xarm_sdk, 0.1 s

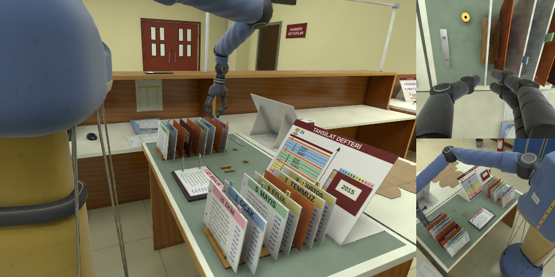R 792 -606 972, -3 12 -99, -27 95 13, 19, tips 0 -21 176, 15 20 178, -15 20 178. Base. Camera -664 -378 1333, 94 -12 -33, -12 -99 3
arm.set_servo_cartesian([791.5, -606.5, 972.5, 172.6, 0.0, -164.3])
arm.set_gripper_position(107)
arm.move_thumb(0.0, -21.5, 176.5)
arm.move_index(15.2, 20.3, 178.5)
arm.move_middle(-15.2, 20.1, 177.7)
base.move(0.0, 0.0, 0.0)

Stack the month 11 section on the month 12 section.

arm.set_servo_cartesian([791.5, -605.8, 968.6, 172.8, 0.3, -164.1])
arm.set_gripper_position(108)
arm.move_index(15.2, 20.3, 178.6)
